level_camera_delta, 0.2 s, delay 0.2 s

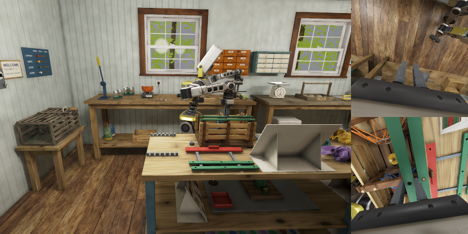R 364 362 1289, 0 100 0, 4 0 -100, 25. L 669 311 2089, 0 100 0, -100 0 -3, 19. Base. Camera 1403, 0 28 96, 100 -1 0

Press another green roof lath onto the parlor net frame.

R500504500500500500515
